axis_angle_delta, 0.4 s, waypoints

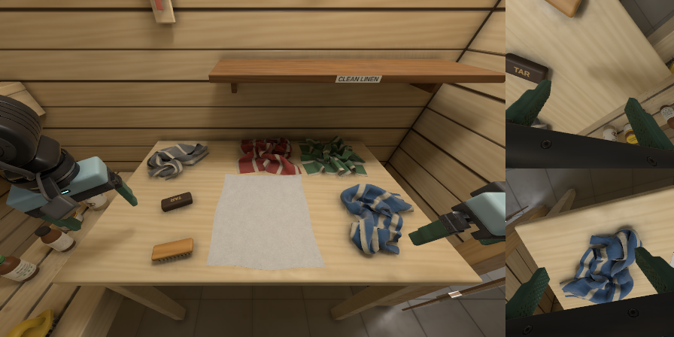R 364 -352 936, 18 -1 -98, 0 100 -1, 110. L 431 314 917, 13 3 -99, -53 84 -4, 95. Base. Head 0 42. Camera 226 0 1224, 74 0 -67, 0 -100 0

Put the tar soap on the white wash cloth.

left position: 3.0 -2.3 -1.0; rotation: -0.10 0.06 0.99 21.5; gripper: 9.0
base: 0.0 0.0 0.0
head: -0.1 0.0
